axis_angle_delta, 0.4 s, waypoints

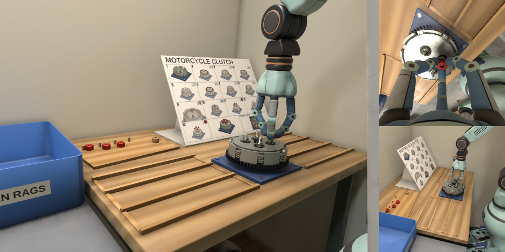R 265 -3 92, 0 0 -100, -98 -18 0, 16, tips 0 -15 146, 14 9 147, -14 9 147. Base. Camera -197 486 258, 85 -47 -24, -48 -88 4

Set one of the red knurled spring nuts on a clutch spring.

position: 0.0 0.0 0.3; rotation: 0.00 0.00 1.00 33.9; gripper: 2.7; thumb: 0.0 -0.4 0.0; index: 0.5 0.3 0.0; middle: -0.4 0.3 0.0
base: 0.0 0.0 0.0
